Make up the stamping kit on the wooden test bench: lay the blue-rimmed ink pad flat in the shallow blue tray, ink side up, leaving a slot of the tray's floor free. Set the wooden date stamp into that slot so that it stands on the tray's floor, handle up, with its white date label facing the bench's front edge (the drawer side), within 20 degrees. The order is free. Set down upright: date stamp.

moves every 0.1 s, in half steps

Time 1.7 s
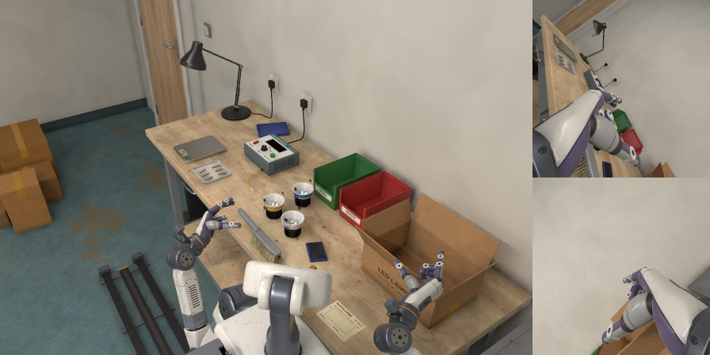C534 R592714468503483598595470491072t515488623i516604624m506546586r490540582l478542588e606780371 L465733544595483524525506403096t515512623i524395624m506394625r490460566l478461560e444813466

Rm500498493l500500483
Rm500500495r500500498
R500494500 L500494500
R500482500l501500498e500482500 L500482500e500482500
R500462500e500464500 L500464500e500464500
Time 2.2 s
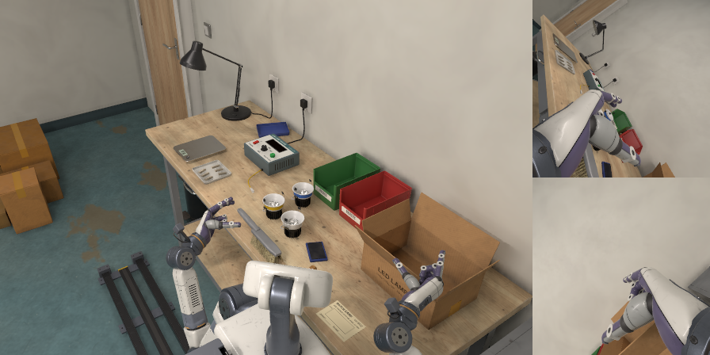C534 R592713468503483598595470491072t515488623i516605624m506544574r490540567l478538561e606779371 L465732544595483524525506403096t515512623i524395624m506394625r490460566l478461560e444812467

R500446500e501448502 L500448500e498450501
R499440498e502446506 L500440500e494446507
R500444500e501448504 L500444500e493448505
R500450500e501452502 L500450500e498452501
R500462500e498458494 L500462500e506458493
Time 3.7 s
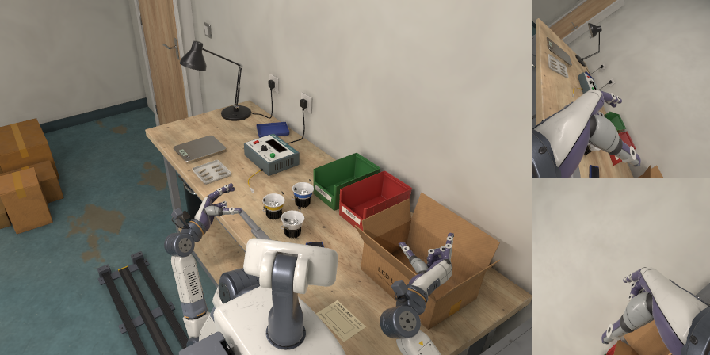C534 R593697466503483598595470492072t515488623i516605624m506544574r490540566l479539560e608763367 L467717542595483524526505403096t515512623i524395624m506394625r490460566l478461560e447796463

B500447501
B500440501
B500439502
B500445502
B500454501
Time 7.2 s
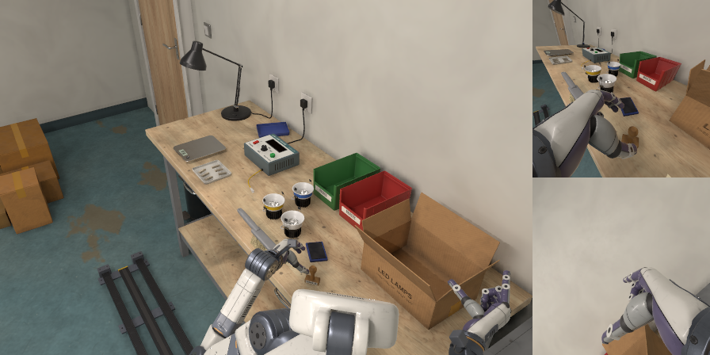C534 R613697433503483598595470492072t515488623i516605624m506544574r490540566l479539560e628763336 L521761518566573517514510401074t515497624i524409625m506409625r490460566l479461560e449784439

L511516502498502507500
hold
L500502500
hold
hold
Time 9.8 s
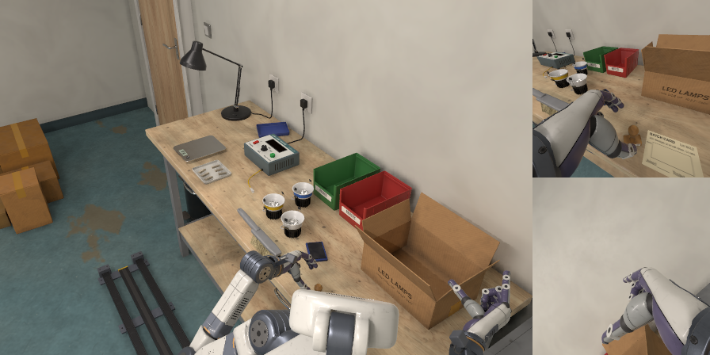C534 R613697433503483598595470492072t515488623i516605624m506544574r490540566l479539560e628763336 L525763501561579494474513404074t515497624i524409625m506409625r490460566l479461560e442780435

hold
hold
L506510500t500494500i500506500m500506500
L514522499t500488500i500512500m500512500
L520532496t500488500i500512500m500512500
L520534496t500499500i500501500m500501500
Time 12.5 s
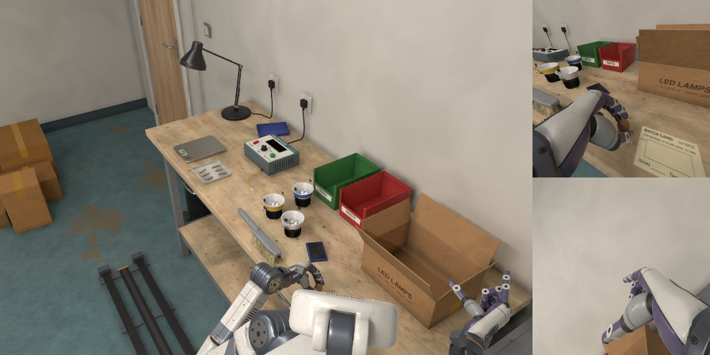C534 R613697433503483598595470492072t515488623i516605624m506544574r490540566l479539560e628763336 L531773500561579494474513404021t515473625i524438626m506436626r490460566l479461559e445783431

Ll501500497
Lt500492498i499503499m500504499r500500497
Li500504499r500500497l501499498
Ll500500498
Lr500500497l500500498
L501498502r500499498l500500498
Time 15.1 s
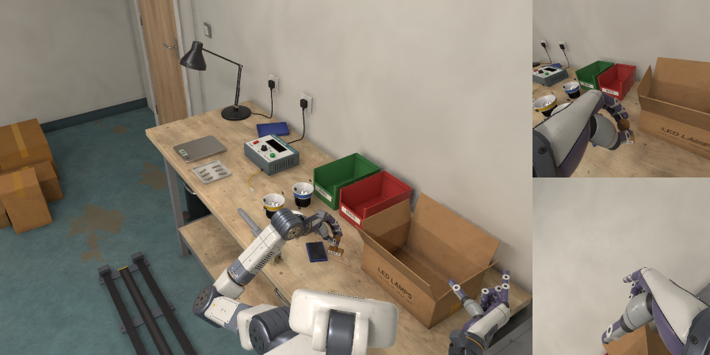C534 R613697434503482598595470492072t515488623i516605624m506544574r490540566l479539560e627763337 L546743523561579494474514405020t517472625i524438625m506437625r490458558l478459553e453763475

B500523500
B500530500
B500536500
B500541500
B500547501
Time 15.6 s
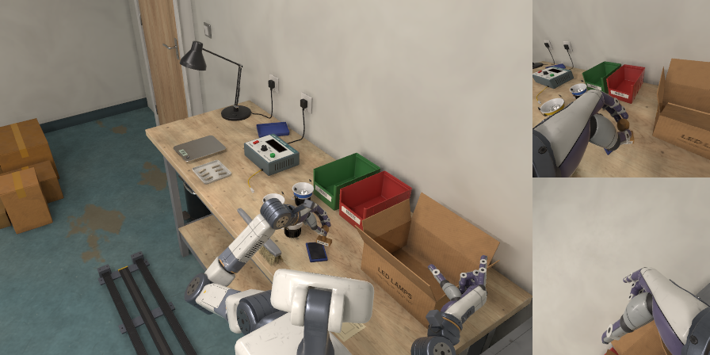C534 R605697448503482598595470492072t515488623i516605624m506544574r490540566l479539560e619763351 L537743537561579494474514405020t516472624i524438625m506436625r490458558l478459553e444763488

B500553501
B501557500
B501561500
B500566500
B500570500
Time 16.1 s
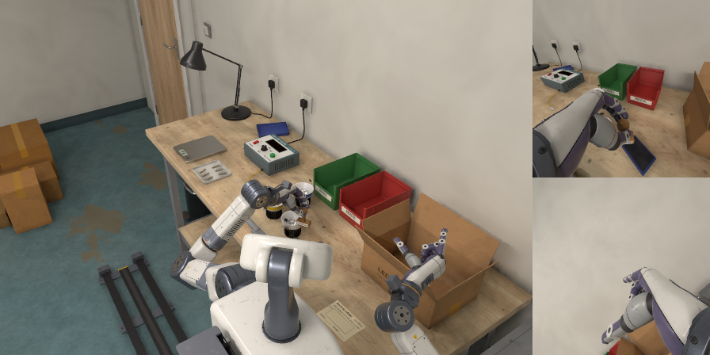C534 R589697473503482598595470492072t515488623i516605624m506544574r490540566l479539560e603763376 L522743562561579494474514404020t516472624i524438625m506436625r490458558l478459553e428763514

B501572500
B501574501
B500575501
B500577500
B501578500
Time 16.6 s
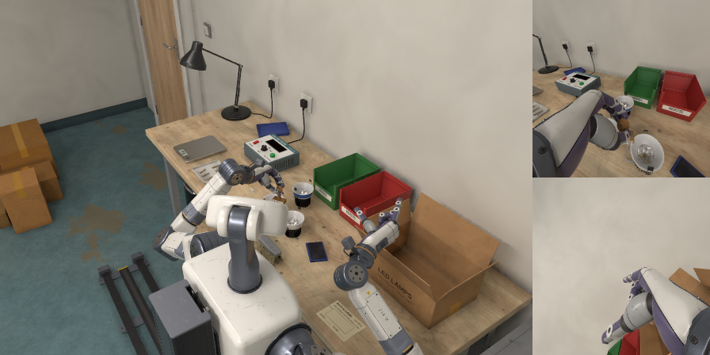C534 R568697506502482598595470492072t515488623i516605624m506544574r490540566l479539560e583763409 L501743595561579494474513404020t516472624i524438625m506436625r490458558l478459553e408763546

B501578500
B501577501
B501576501
B500574501
B500571500
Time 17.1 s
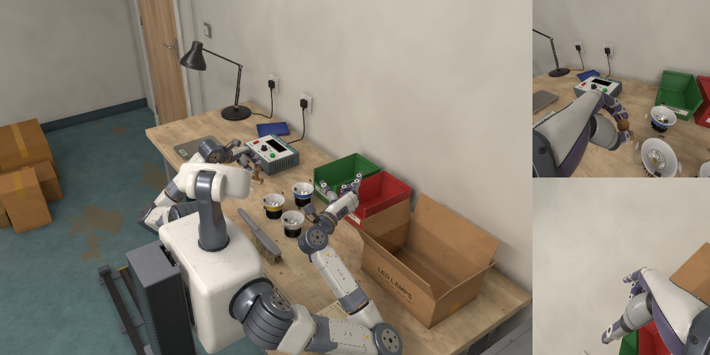C534 R548697540502483598595470493072t515488623i516605624m506544574r490540566l479539560e562763442 L480743629561579494474513404020t516472624i524438625m506436625r490458558l478459553e387763579

B501569500
B501565500
B501560500
B501555500
B500550501
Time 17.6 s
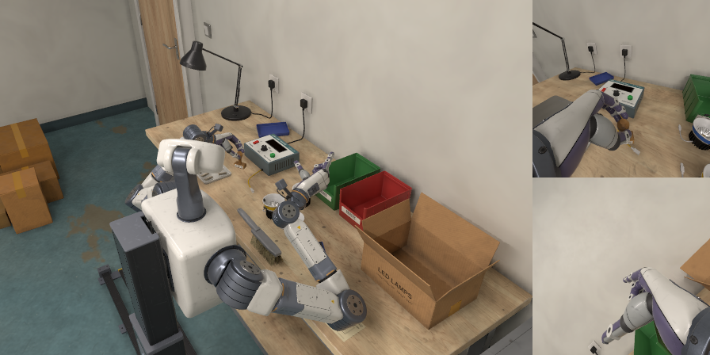C534 R530697568502483598595470493072t515488623i516605624m506544574r490540566l479539560e545763470 L463743657561579494474513404020t516472624i524438625m506436625r490458558l478459553e370763607

B500546501
B501540500
B501534500
B500527500
B500521500
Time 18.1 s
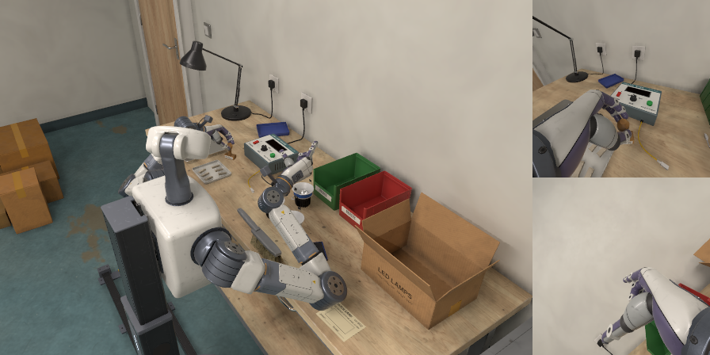C534 R520697585502483598595470493072t515488623i516605624m506544574r490540566l479539560e535763487 L452743674561579494474513404020t516472624i524438625m506436625r490458558l478459553e359763624

B500514500
B500507500
hold
hold
hold
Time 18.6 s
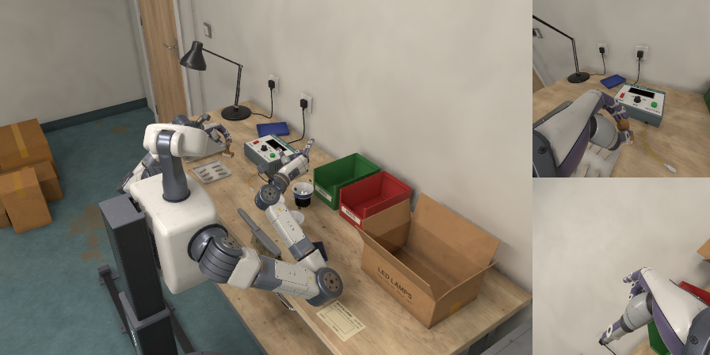C534 R518697587502483598595470493072t515488623i516605624m506544574r490540566l479539560e533763490 L451743676561579495474513404020t516472624i524438625m506436625r490458558l478459553e358763627

hold
Lt499493498m501504498
hold
L500500500
Le494494500
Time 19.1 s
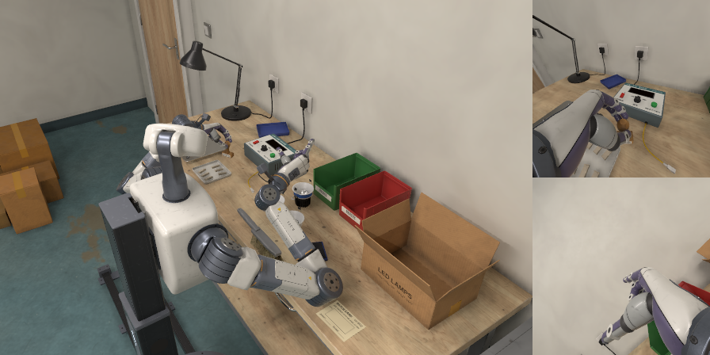C534 R518697587502483598595470493072t515488623i516605624m506544574r490540566l479539560e533763490 L450743676561579495474513404020t515472624i524438625m507436625r490458558l478459553e358763627

hold
hold
R502504499498500501500t500501500i500499500
R508522493490498502500t500512501i499489501
R517542483479498506500
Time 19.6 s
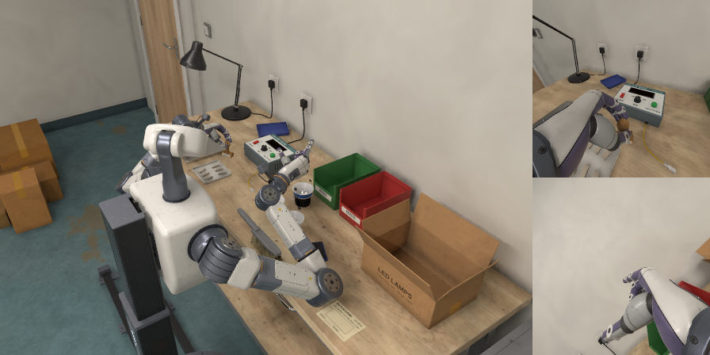C534 R518698587502485599595470494067t515491624i515602625m506544574r490540566l479539560e533763489 L450743676561579495474513404020t514472624i524439625m507436625r490458558l478459553e357762627

R525560475471498507500t500508501i500492501e516490436
R528568472467498509500t500504501i500495501r500500499e517484429
R530576473463498510500t500501500i500499500e517478427
R530578473461498511500 Lt501493499i499502500
R532580472459498510500
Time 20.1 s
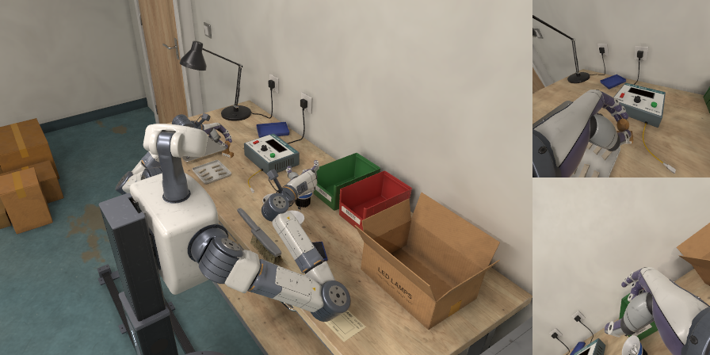C534 R525715581500511599597477502053t515500624i515593625m506544574r490540566l479539560e536760473 L450743676561579495474513404020t514472624i524438625m507436625r490458558l478459553e357762627

R531582471457498510500
R531580471458498508500e508470439
R530580473458500508500e510468449
R532582472458502508500e507472457
R530584473459502510500e503478464
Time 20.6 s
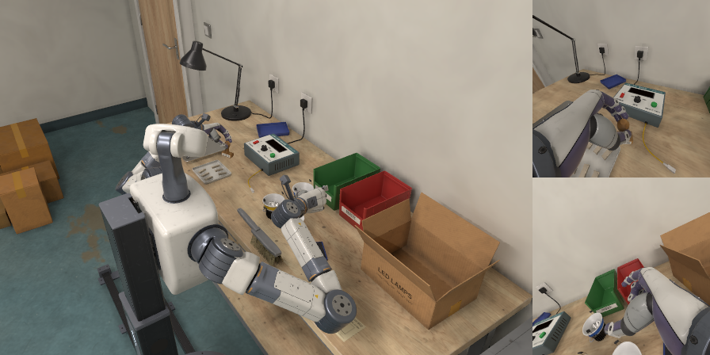C534 R532736574498544590599487509054t515500624i515594625m506544574r490540566l479539560e538754460 L450743676561579495474513404020t515472625i524438626m507436625r490458558l478459553e357762627

R527586470460502507500e500484468
R522586468462502506500e498488473 Lt502492498
R515592462461502505500e495494472
R510594460464502506500e492500473
R502594456467502504500e488504475
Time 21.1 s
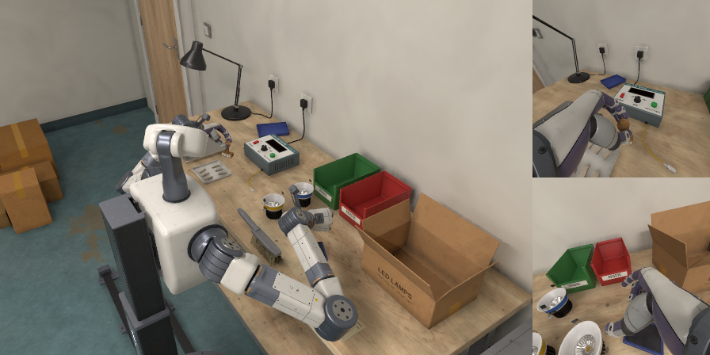C534 R537758565496570572599495510054t515500624i515594625m506544574r490540566l479539560e537752452 L450743676561579495474514404020t516472624i524438626m507436625r490458558l478459553e357762627

R498590458469502503500e489508477
R495580461473502502500e490506480
R497568469477502502500
R498550477486502501500
R498534484489502500500
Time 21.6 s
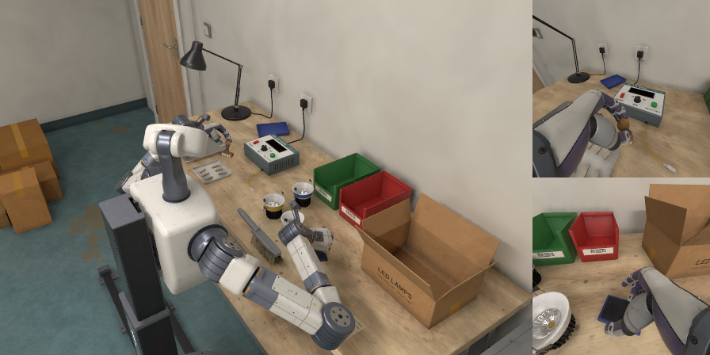C534 R536777556495582556600499509054t515500624i515594625m506544574r490540566l479539560e535754448 L450743676561579495474513404020t516472624i524438626m507436625r490458558l478459553e357762627

R498518490
hold
hold
Lt500493498i499503499m499504499
hold
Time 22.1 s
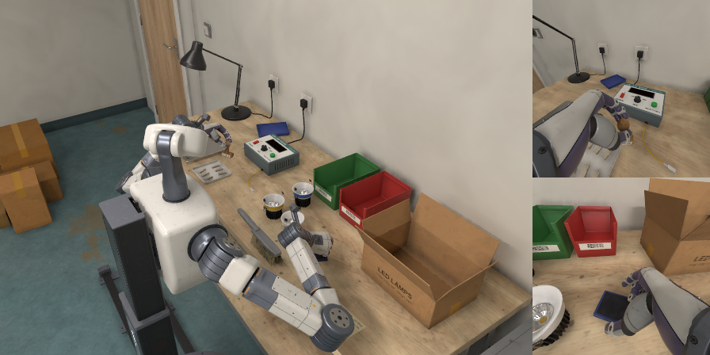C534 R536779555496584554600499509054t515500624i515594625m506544574r490540566l479539560e534754447 L450743676561579495474513404020t516472624i523438626m506436625r490458558l478459553e357762627

R500502500
R500506500
R500510500500498500500
R500510500
R499510498
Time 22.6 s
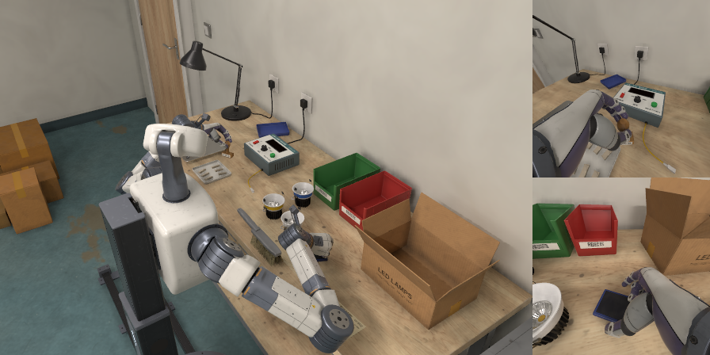C534 R536781555495584554600499510054t515500624i515594625m506544574r490540566l479539560e534754447 L450743676561579495474513404020t516472624i523438626m506436625r490458558l478459553e357762627

R499510498500498500500
R500512500
R500512500
R500512500 Lt499493499
R500510500
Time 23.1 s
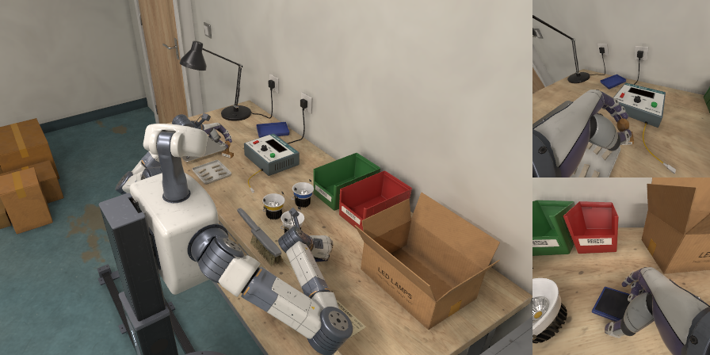C534 R536783555495584554599499510054t515500624i515594625m506544574r490540566l479539560e533755446 L450743676561579495474513404020t515472624i523438626m506436625r490458558l478459553e357762627

R500512500
R500512500
R500512500
R500510500
R500510500
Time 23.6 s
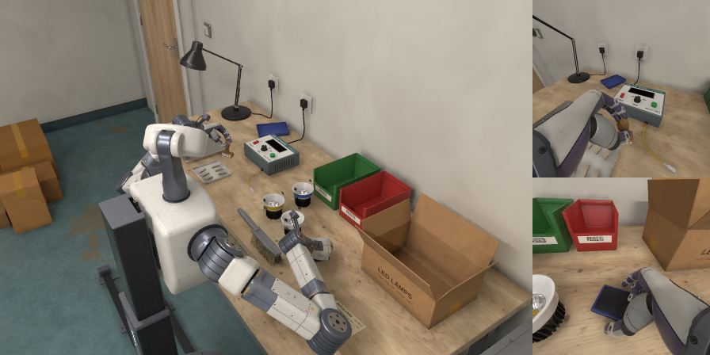C534 R536786555495584554599499510054t516500624i515594625m506544574r490540566l479539560e532756445 L450743676561579495474514404020t515472625i523438625m506436626r490458558l478459553e357762627

R500500500
hold
Rt498500500
hold
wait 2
Rt499506500i500493500
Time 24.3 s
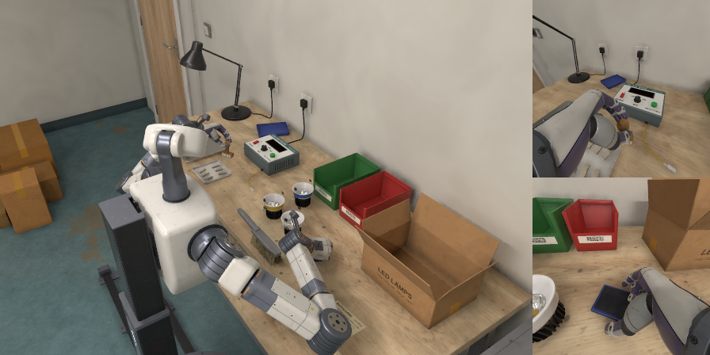C534 R536785555495584554599499510054t515500624i515594625m506544574r490540566l479539560e532756445 L450743676561579495474513404020t515472625i523438625m506436626r490458558l478459553e357762627

R499502498
Rt500506500i500493500
R502502499498502501500t499506500i500494500
Rt499506500i500494500
R503502501500500500500t499506500i500494500
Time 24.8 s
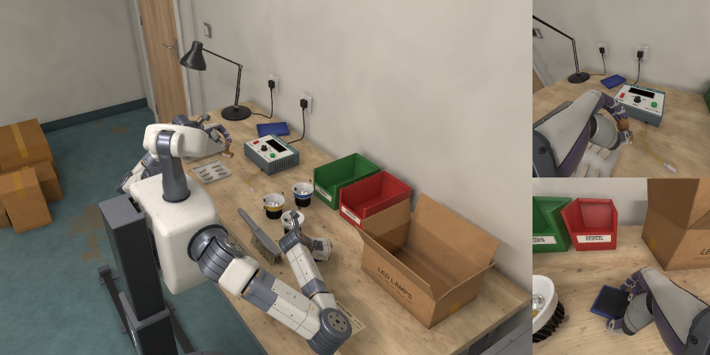C534 R536786554495584554600500510042t516506624i515584625m506544574r490540566l479539560e532756446 L450743676561579495474514404020t515472625i523438625m506436626r490458558l478459553e357762627

R500502500t499505500i500494500
Rt499504500i500497500
Rt499507500i500493500m500500497r500501498l500501498
Rr500500497l501500497
Rt499508500m500500497l501500497
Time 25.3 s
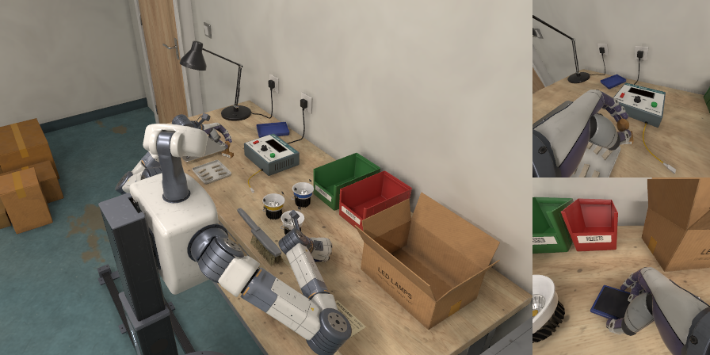C534 R536785554495584554599500510041t516507624i515583625m506544571r490540564l479539557e532756445 L450743676561579495474513404020t515472625i523438625m506436626r490458558l478459553e357762627

Ri501493500m500500497r500500497l501500497
hold
Rm500500497r500500497l500501498
hold
R500496500m500500497r500501498l500501498
R500482500
R503468503
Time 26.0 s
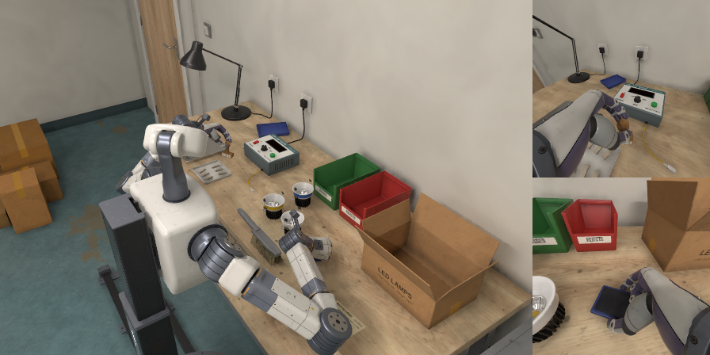C534 R536784554495584554600500510040t515508624i515582625m506544566r490541559l479540553e532756445 L450743676561579495474513404020t515472625i523438625m506436626r490458558l478459553e357762627

R507458506
R513454510503500501500t501507500r500501499
R522448517
R536446527504502500500
R549442539506502500500e521478532
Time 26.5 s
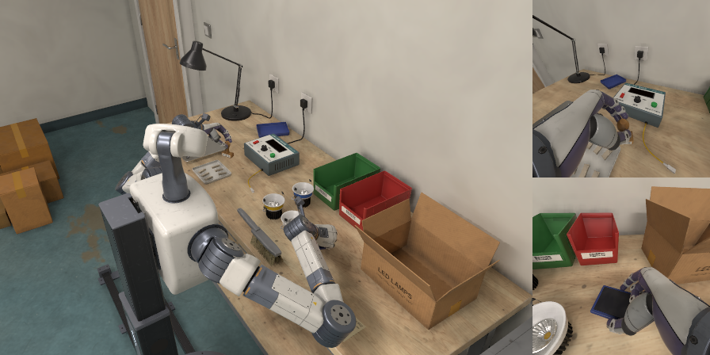C534 R540773558495583555600500510040t515508624i515582625m506544566r490541558l479540553e536753449 L450743676561579495474514404020t515472625i523438625m506436626r490458558l478459553e357762627

R559442546509504501500e521478537
R565440552511504500500e521478543
R568440553511504500500e519482544
R566438554511504500500e518482547
R560440550511504500500t502508500i500493500e516482545
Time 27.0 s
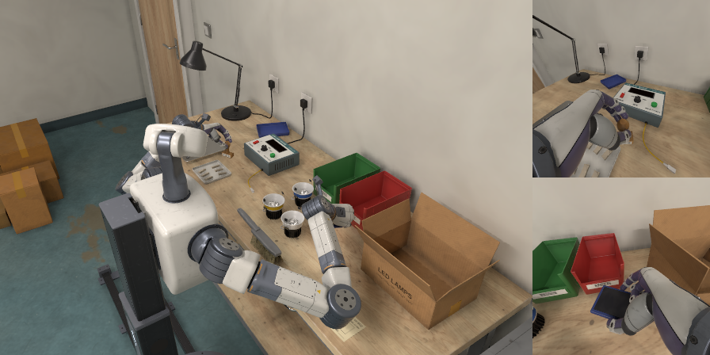C534 R557758571496578562600500506040t515508624i515582625m506544566r490541558l479540553e540748459 L450743676561579495474513404020t515472625i523438625m506436626r490458558l478459553e357762627

R556446545509504501500e513482544
R547458538508502499500e509486535
R538464530508502499500
R524476518
R512486508
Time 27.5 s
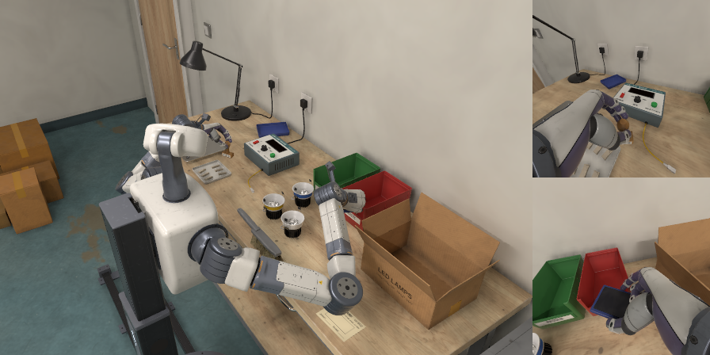C534 R566749579497574567600500505040t516508624i515583626m506544566r490541558l479540553e543744467 L450743676561579495474513404020t515472625i523438625m506436626r490458558l478459553e357762627

hold
hold
hold
B500503500
B500509501
R499500503 B500517502
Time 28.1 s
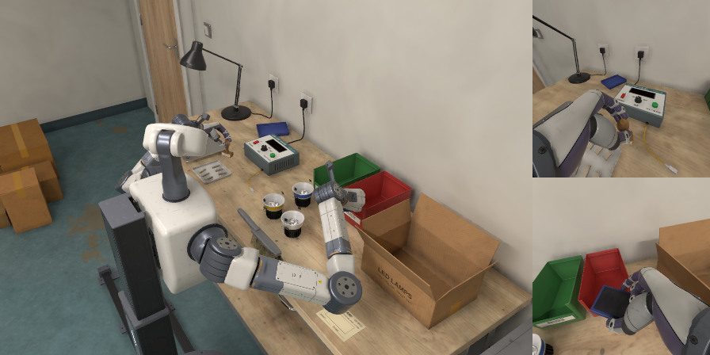C534 R566749579497574567600500505040t516508624i515583626m506544566r490541558l479540553e542744469 L450743677561579495474514404020t515472625i523438625m506436626r490458558l478459553e356762628

B500524503
B501530503
B501536504
B501542505
Rt500507500 B501548506
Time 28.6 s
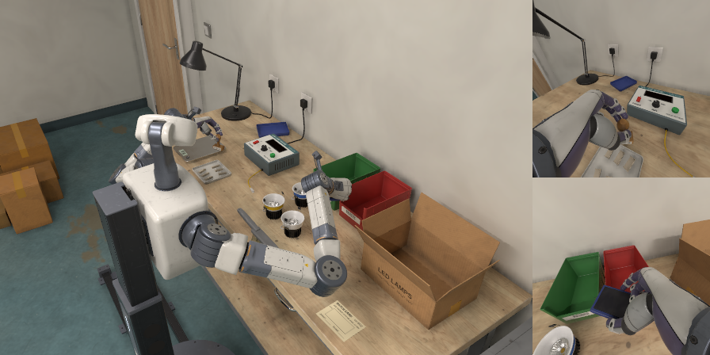C534 R555749598496574567600500506040t516508624i515583626m506544566r490541558l479540553e534744485 L438743693561579496476514404020t515472625i523438625m506436626r490458558l478459553e346762641

B501553506
B501558506
B502563507
B503566508
B503569508
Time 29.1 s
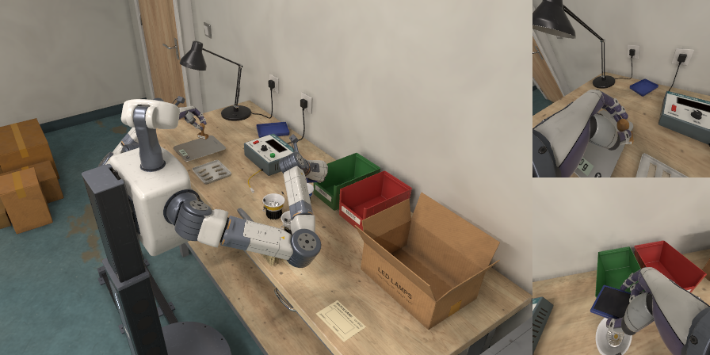C534 R536749629494574567600500509040t516508624i515582626m506544566r490541558l479540553e519744514 L416743721561579497478514403020t515472625i523438625m506436626r490458558l478459553e327762665

Lt501493498i500503499 B504572508
B504575508
B504577508
B505578509
B506578509
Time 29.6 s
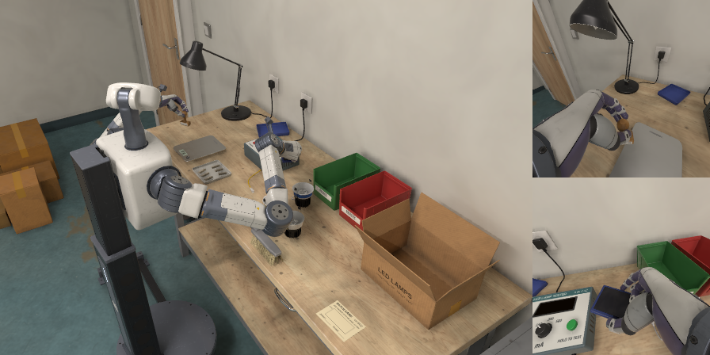C534 R513749666493574566599499512040t516508624i515582626m506544566r490541558l479540553e500744550 L391743755561579499481514403020t515472624i524438625m506436626r490458558l478459553e303762696

B506576509
B507575508
B507574508
B507572508
B507568508
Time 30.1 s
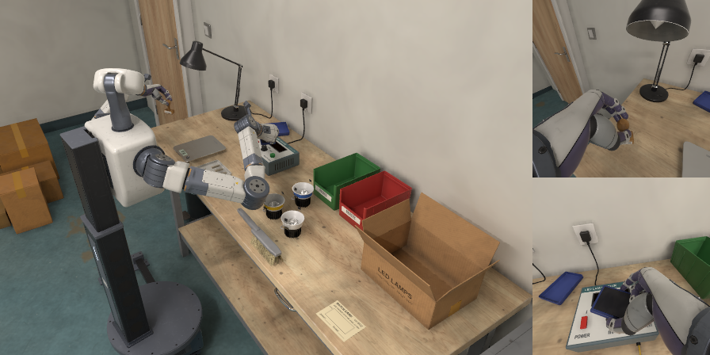C534 R491749703491575566599499515040t516508624i515582626m506544566r490541558l479540553e481744587 L366743788561579501484513402020t515472624i524438625m506436626r490458558l478459553e280762727

B507565508
B507562507
B507556506
B507551506
B506546505
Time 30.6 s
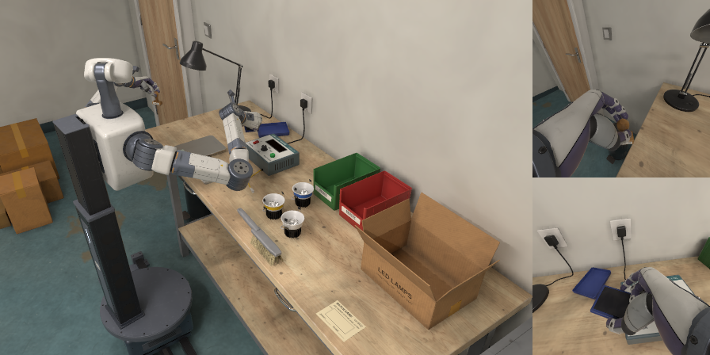C534 R473749732489575566599499517040t516508624i515582626m506544566r490541558l479540553e465744616 L346743814561579502486513402020t515472624i524438625m506436626r490458558l478459553e261762751

B505541505
B505534504
Rt499507500 B504527503
R503500497501500502500 B503521502
B502515502
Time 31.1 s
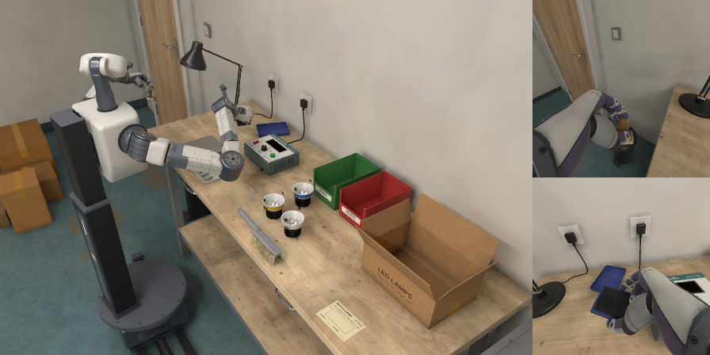C534 R464749746488574566598500518040t515508624i515582626m506544566r490541558l479540553e457744632 L336743827561579503487513402020t515472624i524438625m506436626r490458558l478459553e251762765

B501507501
hold
hold
hold
hold
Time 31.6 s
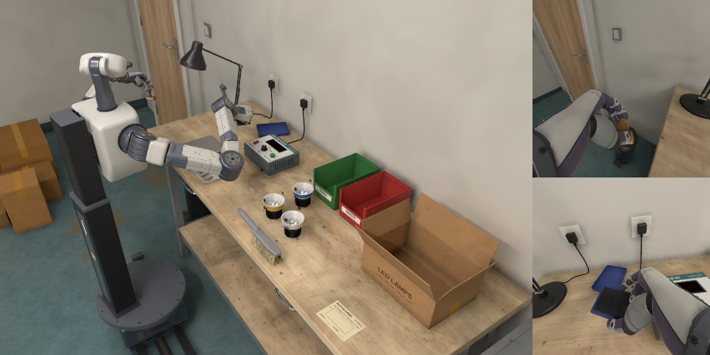C534 R464749747488574566598500518040t515508624i515582626m506544566r490541558l479540553e456744634 L336743827561579503487514402020t515472624i524438625m506436626r490458558l478459553e250762766

hold
R515512522497500499500
R534524543493502498500t502508500
R549536560491502499500
R555538569490502497500
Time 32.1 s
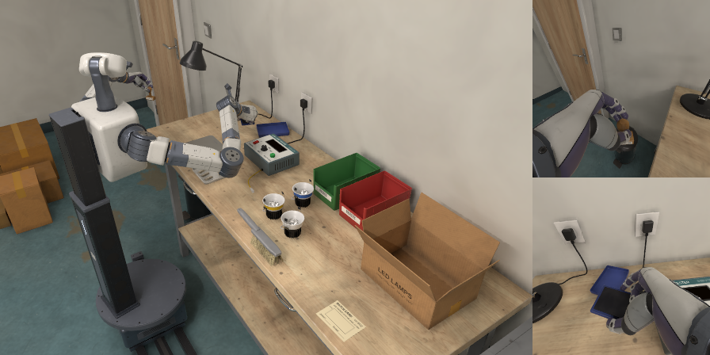C534 R470753755488577563598501518040t516508624i515582626m506544566r490541558l479540553e455745640 L336743828561579503488514402020t515472624i524438625m506436626r490458558l478459553e250762766

R557542574490502497500
R558544576488504496500e486488579
R560548575489504498500e481486583
R561552575490504495500e476486587
R555554569490502497500e470490583
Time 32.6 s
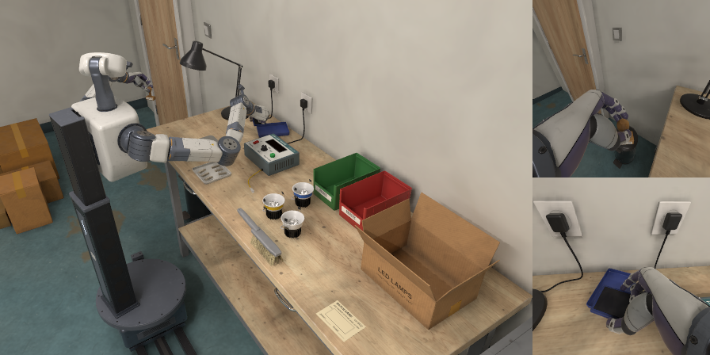C534 R485765773491583555599500516040t516508624i515583626m506544566r490541558l479540553e451743659 L336743828561579503488514402020t515472624i524438625m506436626r490458558l478459553e250762766

R550554562492504497500e467490580
R541548550493504498500e466488571
R533542541495504498500
R524534529
R517524521497502499500
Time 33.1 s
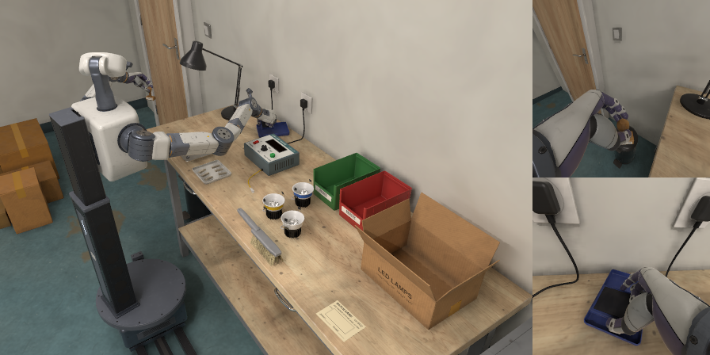C534 R493776783492586551599500514040t516508624i515582626m506544566r490541558l479540553e444740675 L336743828561579503488513402020t515472624i524438625m506436626r490458558l478459553e250762766

R511512511
R504502505499500498500
hold
Rt500507500
hold
hold
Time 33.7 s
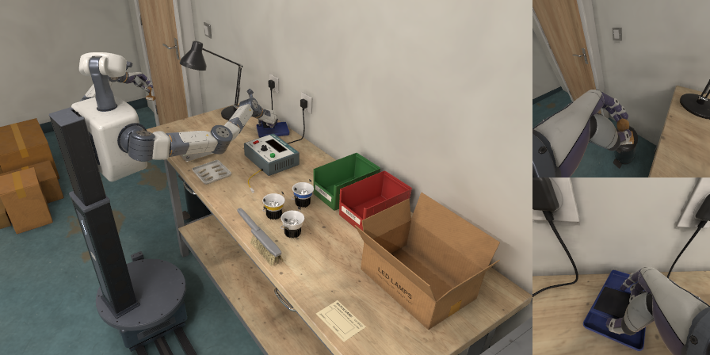C534 R494777784493586551599500514040t516508624i515582626m506544566r490541558l479540553e442740678 L336743828561579503487513402020t515472624i524438625m506436626r490458558l478459553e250762766

R501508497500502500500
R502516493
R503524492
R504524494
R503526497
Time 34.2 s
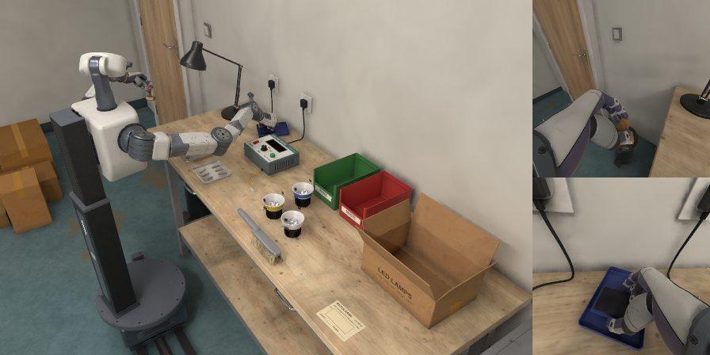C534 R495781783494586551599500513040t516508624i515582626m506544566r490541558l479540553e442742677 L336743828561579503487513402020t515472624i524438625m506436626r490458558l478459553e250762766

R499522498
R500516500
R500510500
R500506500
hold
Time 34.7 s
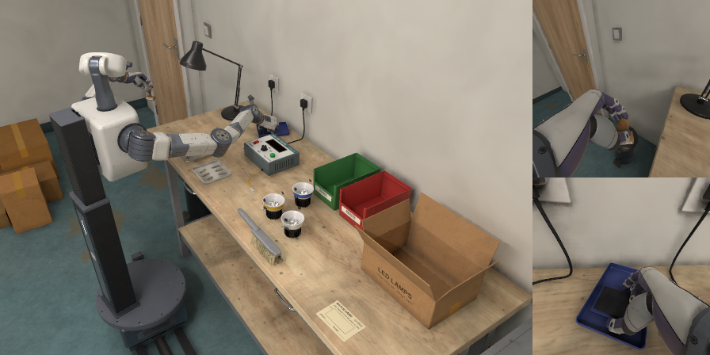C534 R495784783494586551599500513040t516508624i515582626m506544566r490541558l479540553e441743677 L336743828561579503487513402020t515472624i524438625m506436626r490458558l478459553e250762766

hold
Rt500504500i501496500
Rt500499500i500499500
Rt500498500i500502500
Rt500496500i500504500
Rt500496500i500505500
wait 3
R500494500
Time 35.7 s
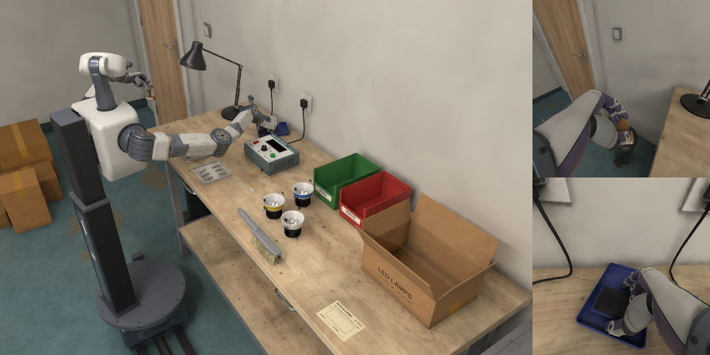C534 R495784782494586551599500513048t516503624i515588626m506544566r490541558l479540553e441743677 L336743828561579503487513402020t515472624i524438625m506436626r490458558l478459553e250762766

R500480500
R500464500t500501500i500501500m500500503r500500502l500500502
R500454500503500501500t499501500m500499505
R496446500504500500500i500501500m500500506
R494436500507500502500i500501500m500500505r500500502l500500502
